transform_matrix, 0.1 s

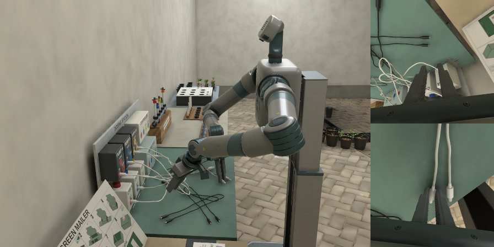R 295 -20 15, -13 21 -97, -84 -54 0, 13. L 495 404 195, 47 -33 -82, 58 82 0, 25. Base. Camera 288 1671 887, 11 -94 -31, -99 -11 -3
right matrix: 0.524 -0.841 -0.133 0.295 -0.816 -0.540 0.206 -0.020 -0.245 0.000 -0.970 0.015; gripper: 0.013
left matrix: -0.666 0.579 0.471 0.495 0.472 0.816 -0.335 0.404 -0.578 -0.001 -0.816 0.195; gripper: 0.025
base: 0.000 0.000 0.000

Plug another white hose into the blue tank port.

right matrix: 0.495 -0.860 -0.126 0.301 -0.834 -0.511 0.209 -0.023 -0.244 0.002 -0.970 0.037; gripper: 0.000
left matrix: -0.666 0.579 0.471 0.495 0.472 0.816 -0.335 0.404 -0.578 0.000 -0.816 0.195
